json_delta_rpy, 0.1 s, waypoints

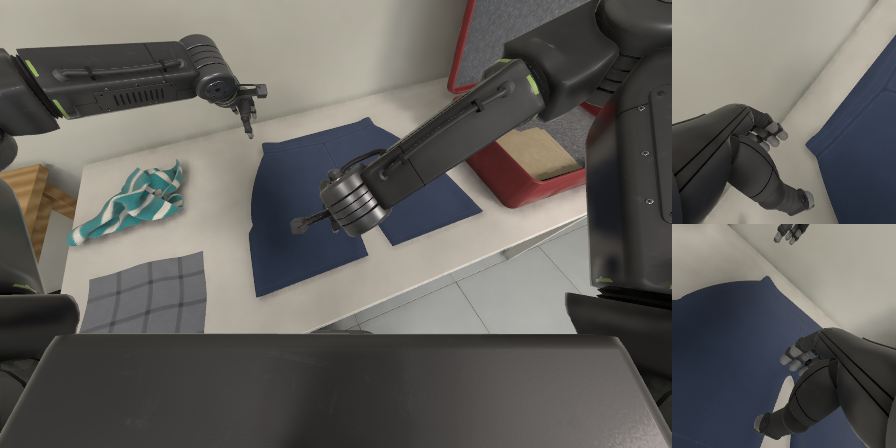R 382 11 901, 0 0 -100, 97 23 0, 61, tips 13 3 104, 18 76 106, 3 77 105, -10 77 102, -23 78 90. L 625 212 930, 0 0 -100, -99 -13 0, 61, tips 13 -2 104, 18 -76 106, 3 -76 105, -10 -77 102, -23 -77 91. Base. Head 0 60. Camera 121 1 1314, 50 0 -87, 0 -100 0

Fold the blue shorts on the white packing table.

{"right": {"position": {"x": -16.8, "y": 33.0, "z": -12.2}, "rotation": {"roll": -0.1, "pitch": 0.1, "yaw": -1.6}, "thumb": {"thumb_x": 0.2, "thumb_y": -0.6, "thumb_z": 0.4}, "index": {"index_x": 0.1, "index_y": 0.8, "index_z": 0.1}, "middle": {"middle_x": -0.1, "middle_y": 0.0, "middle_z": 0.0}, "ring": {"ring_x": -0.1, "ring_y": -0.1, "ring_z": 0.0}, "little": {"little_x": -0.8, "little_y": -0.1, "little_z": 0.0}}, "left": {"position": {"x": 13.6, "y": 0.9, "z": -13.7}, "rotation": {"roll": 0.1, "pitch": 0.0, "yaw": -1.6}, "thumb": {"thumb_x": 0.2, "thumb_y": 0.6, "thumb_z": 0.4}, "index": {"index_x": 0.1, "index_y": -0.8, "index_z": 0.1}, "middle": {"middle_x": -0.1, "middle_y": -0.3, "middle_z": 0.0}, "ring": {"ring_x": -0.1, "ring_y": 0.4, "ring_z": 0.0}, "little": {"little_x": -0.8, "little_y": -1.2, "little_z": -0.8}}, "base": {"forward": 0.2, "left": 0.2, "turn_left": 0.0}, "head": {"pan": -0.1, "tilt": 0.0}}
